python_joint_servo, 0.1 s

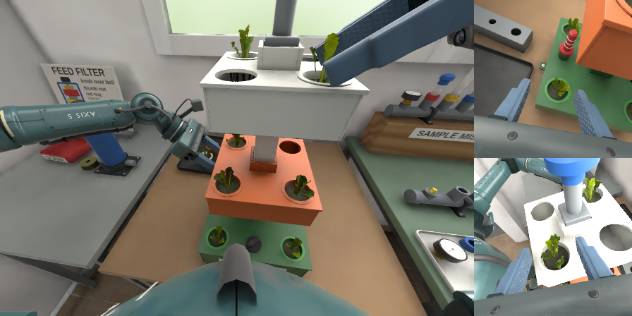R joints 117 62 -62 124 -47 68 2, 291 -92 431, 19 78 -60, 97 -24 0, 61. L joints 97 46 -102 102 -51 49 -54, 455 53 150, -4 -72 -69, -100 6 0, 61. Torso joints 262. Base. Head 0 42. Camera 113 0 466, 74 0 -67, 0 -100 0
right.servo_j([2.048, 1.088, -1.091, 2.167, -0.814, 1.189, 0.040])
right.gripper.move(0.061)
left.servo_j([1.693, 0.797, -1.772, 1.780, -0.884, 0.857, -0.936])
left.gripper.move(0.061)
torso.move(0.262)
base.move(0.000, 0.000, 0.000)
head.move(-0.002, 0.738)

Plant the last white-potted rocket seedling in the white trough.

right.servo_j([2.062, 1.131, -1.081, 2.145, -0.780, 1.240, 0.011])
head.move(-0.002, 0.737)
